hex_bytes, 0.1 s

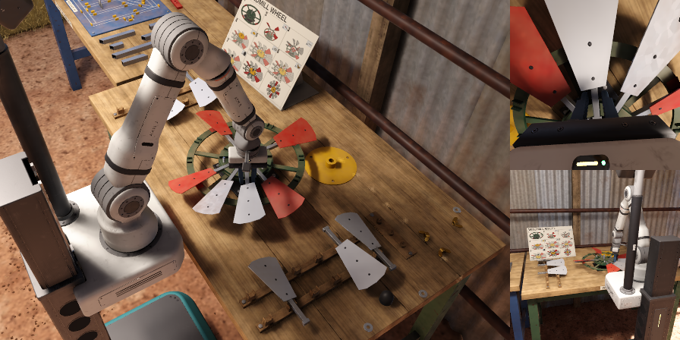R 2 1128 1017, 0 100 0, -100 0 -5, 24. Base. Camera 1202, 2 73 68, 100 -2 0

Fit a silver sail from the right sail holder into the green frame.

8217DD79B80C8107F2C73800800800
